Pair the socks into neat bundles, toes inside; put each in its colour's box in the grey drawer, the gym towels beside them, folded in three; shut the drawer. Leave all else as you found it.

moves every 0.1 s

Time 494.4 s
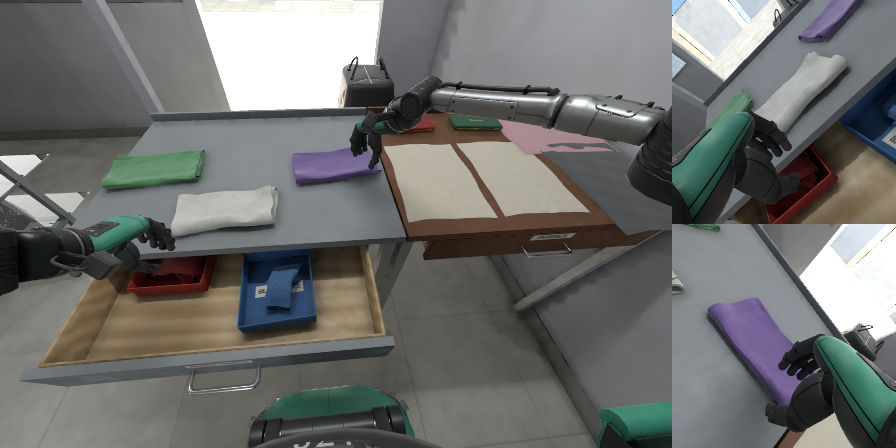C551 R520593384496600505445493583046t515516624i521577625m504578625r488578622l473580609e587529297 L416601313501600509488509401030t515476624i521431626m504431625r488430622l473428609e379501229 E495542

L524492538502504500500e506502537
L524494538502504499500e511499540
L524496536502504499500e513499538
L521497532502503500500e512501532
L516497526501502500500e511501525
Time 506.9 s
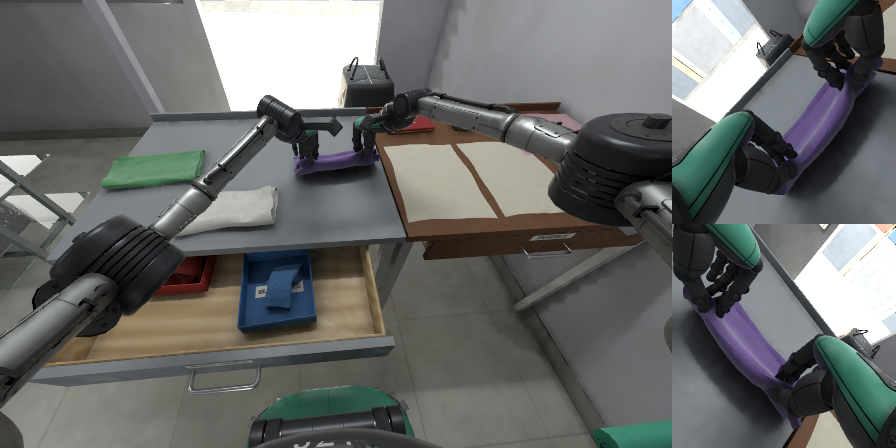C551 R519597398493599510445488583003t516537624i520555626m505554624r487549621l472551609e575540301 L482599389502599512482512402001t516465625i524449626m504448626r487453622l472451609e436566286 E495542

R501474494 L500473495
R501474492500501500500e512482497 L500474493500501500500
R501476488500501500500e514482496 L500476490500502500500
R501478484500502500500e516483494 L500478486
R501482482e516485493 L500482484499502500500
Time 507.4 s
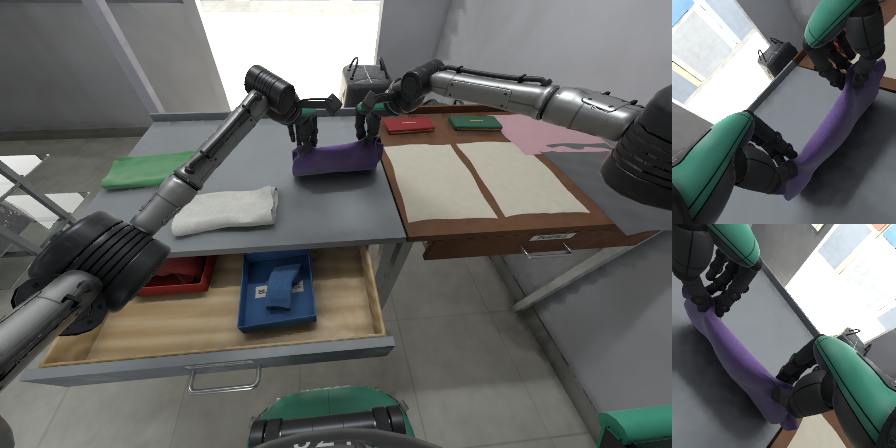C551 R519585392493599511448487584003t516537624i518555626m505554624r487549621l472551609e583531299 L482586384503599512480513403001t516465625i524449626m504448626r487453622l472451609e432565286 E495542

R500485483499501500500t503529487 L500486485
R500490486499501500500 L499490488
R500493490 L500493491500501500500
R500496494 L500496495
R500498497
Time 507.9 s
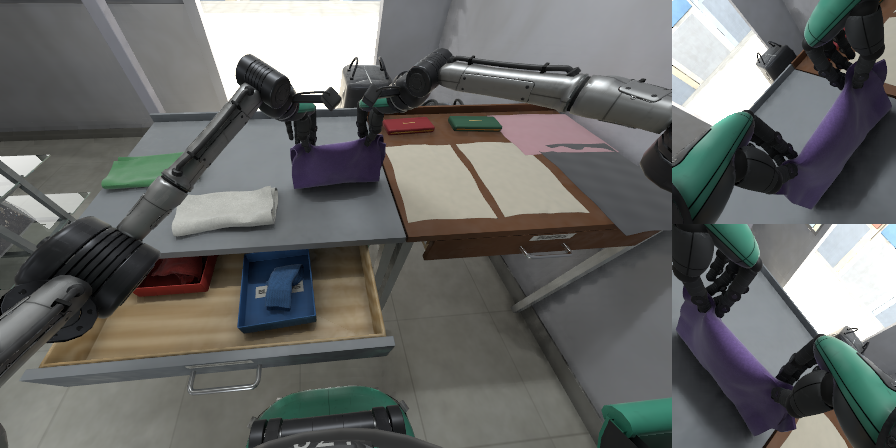C551 R519581387493599511449488585003t516537624i518555626m505554624r487549621l472551609e588527296 L482582379503599512478513403001t516465625i524449626m504448626r487453622l472451609e428565285 E495542

hold
hold
hold
hold
hold
hold
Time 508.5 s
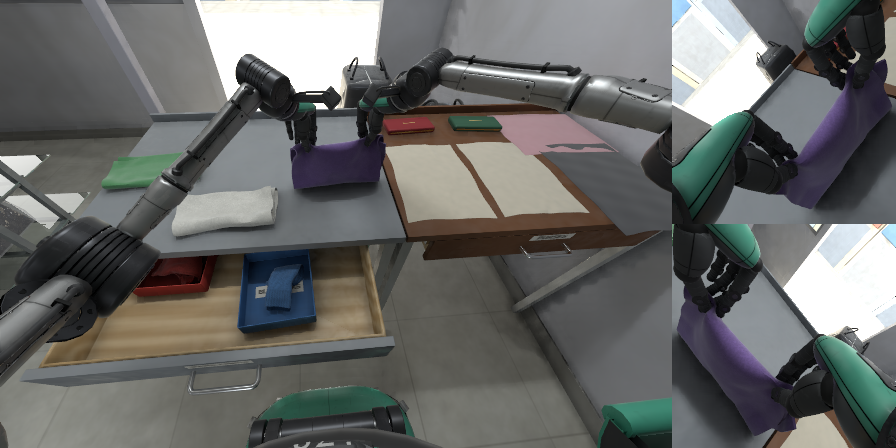C551 R519581386493599510449488585003t516537624i518555626m505554624r487549621l472551609e588527296 L482582379503599512478512403001t516465625i524449626m504448626r487453622l472451609e429565285 E495542

hold
R500497496 L500497496
R500493491499501499500 L500493491499501500500
R500489486499502499500 L500489486
R500487481499502499500 L500487482498502500500
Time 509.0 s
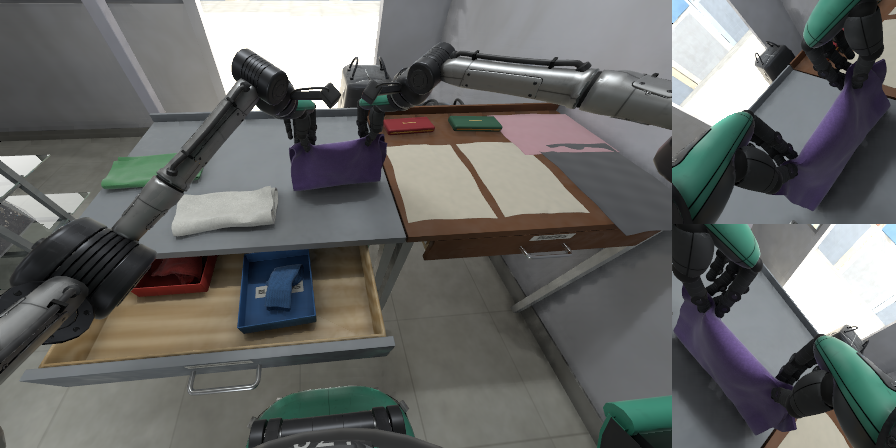C551 R519579383494599510450489586003t516537624i518555626m505554624r487549621l472551609e590525295 L482580376503599511477512403001t516465625i524449626m504448626r487453622l472451609e427566285 E495542

R500487475498502500500 L500487478498502500500
R501489471497502499500 L500489474497502500500
R501493469497501499500e515491488 L500494470497502500500e486504494
R500497467497501500500 L500497469497502500500
R500500466497501500500 L501499469497501499500
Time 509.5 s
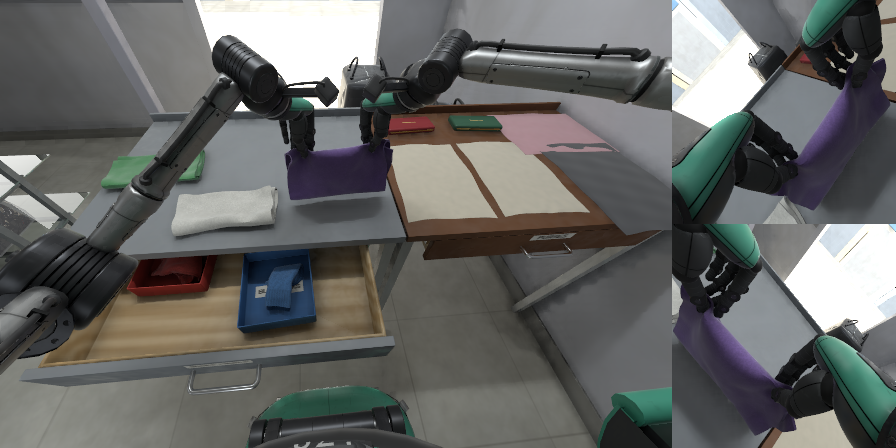C551 R519574368495600506452492588003t516537624i518554626m505554624r487549621l472551609e598521289 L483575362504600507474508404001t517465625i524449626m504448626r487453622l472451609e421568282 E495542

R501500467497501499500 L501499469497501499500
R502499467497500499500 L500500468497501500500
R501499467497500500500 L501500468497501500500
R501499467497501500500e512497488 L501500468497501500500
R501500468497501499500e510495489 L501500468497501500500
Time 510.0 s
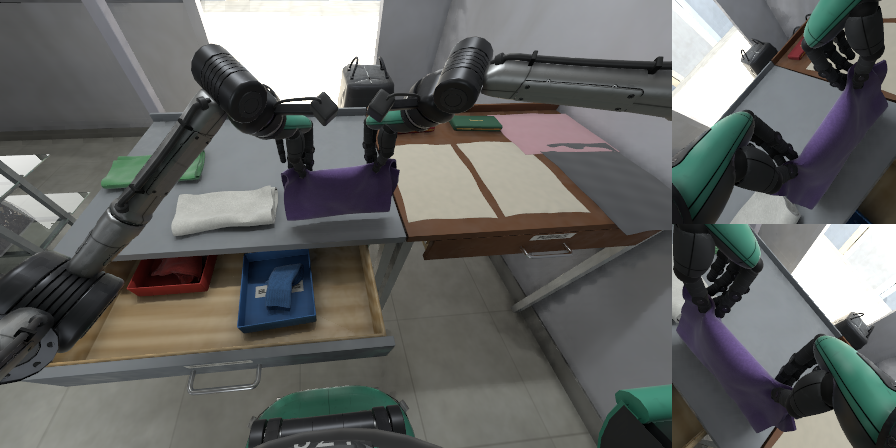C551 R520574350495600502454496589003t516537624i518554626m505554624r487549621l472551609e606520282 L483575344505600503472504404001t517465625i524449626m504448626r487453622l472451609e416572277 E495542

R501499467497500499500 L500499468497501500500
R502500467497500500500 L501499469497501500500
R502499472498501500500 L501500472497501500500
R502499477498501499500 L501500476
R501500483 L500500483498501500500
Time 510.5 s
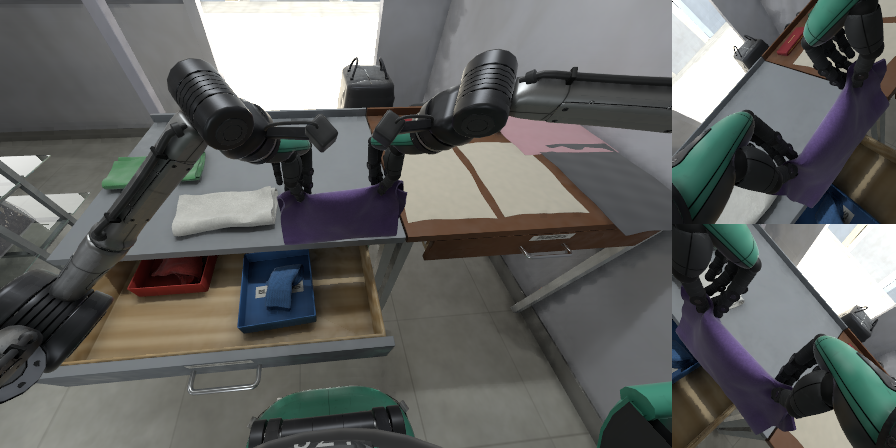C551 R521574334496600499455499589003t516537624i518554626m505554624r487549621l472551609e611521276 L484575329505600499471501404001t517465625i524449626m504448626r487453622l472451609e413575272 E495542

R500500488498500500500 L500500489
R500500494 L500499494
hold
hold
hold
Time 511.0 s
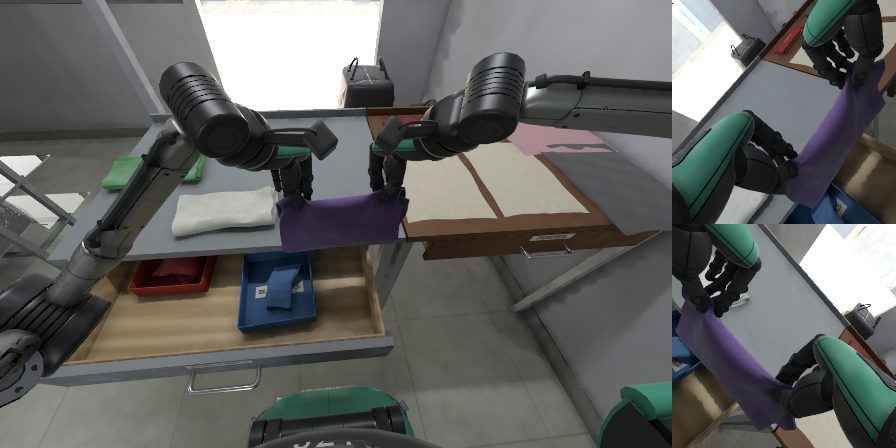C551 R521574331496600497455501589003t516537624i518554626m505554624r487549621l472551609e612521275 L484575326505600498471500404001t517465625i524449626m504448626r487453622l472451609e412576272 E495542

hold
B500502500
B500507500
B499514500
L497500500 B499523500
